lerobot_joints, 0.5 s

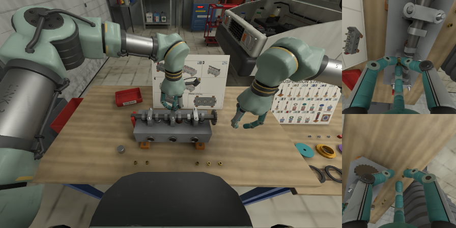R joints 101 56 -89 124 -119 116 31, 398 -259 1040, 0 0 -100, -100 1 0, 24, tips 0 -20 147, 17 10 147, -17 10 146. L joints 110 8 -112 86 -94 87 -95, 507 -11 1017, 0 0 -100, -77 -63 0, 10, tips 0 13 146, 11 -6 146, -11 -7 146. Torso joints 384. Base. Head 0 48. Camera 105 -2 1417, 67 0 -75, 0 -100 0
{"right_j1.pos": 100.8, "right_j2.pos": 56.1, "right_j3.pos": -89.3, "right_j4.pos": 124.4, "right_j5.pos": -118.6, "right_j6.pos": 116.3, "right_j7.pos": 30.7, "right_grip.pos": 17, "right_thumb_x.pos": 0.0, "right_thumb_y.pos": -20.1, "right_thumb_z.pos": 146.7, "right_index_x.pos": 17.4, "right_index_y.pos": 10.1, "right_index_z.pos": 146.6, "right_middle_x.pos": -16.7, "right_middle_y.pos": 10.0, "right_middle_z.pos": 146.2, "left_j1.pos": 110.0, "left_j2.pos": 7.6, "left_j3.pos": -111.7, "left_j4.pos": 85.9, "left_j5.pos": -93.9, "left_j6.pos": 87.5, "left_j7.pos": -94.9, "left_grip.pos": 7, "left_thumb_x.pos": 0.0, "left_thumb_y.pos": 12.6, "left_thumb_z.pos": 146.4, "left_index_x.pos": 11.2, "left_index_y.pos": -5.9, "left_index_z.pos": 146.2, "left_middle_x.pos": -11.1, "left_middle_y.pos": -7.5, "left_middle_z.pos": 146.4, "t1.pos": 384.4, "forward.pos": 0.0, "left.pos": 0.0, "turn_left.pos": 0.0, "pan.pos": -0.1, "tilt.pos": 47.9}

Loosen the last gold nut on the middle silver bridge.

{"right_j1.pos": 100.8, "right_j2.pos": 56.1, "right_j3.pos": -89.3, "right_j4.pos": 124.4, "right_j5.pos": -118.6, "right_j6.pos": 116.3, "right_j7.pos": 30.8, "right_grip.pos": 17, "right_thumb_x.pos": 0.0, "right_thumb_y.pos": -20.8, "right_thumb_z.pos": 146.5, "right_index_x.pos": 17.9, "right_index_y.pos": 10.2, "right_index_z.pos": 146.4, "right_middle_x.pos": -17.6, "right_middle_y.pos": 10.2, "right_middle_z.pos": 146.0, "left_j1.pos": 109.1, "left_j2.pos": 7.9, "left_j3.pos": -110.3, "left_j4.pos": 85.6, "left_j5.pos": -95.4, "left_j6.pos": 89.2, "left_j7.pos": -26.5, "left_grip.pos": 0, "left_thumb_x.pos": 0.0, "left_thumb_y.pos": 2.3, "left_thumb_z.pos": 142.0, "left_index_x.pos": 0.8, "left_index_y.pos": -0.9, "left_index_z.pos": 139.9, "left_middle_x.pos": 0.5, "left_middle_y.pos": 1.3, "left_middle_z.pos": 139.7, "t1.pos": 384.4, "forward.pos": 0.1, "left.pos": 0.0, "turn_left.pos": 0.0, "pan.pos": -0.2, "tilt.pos": 47.8}
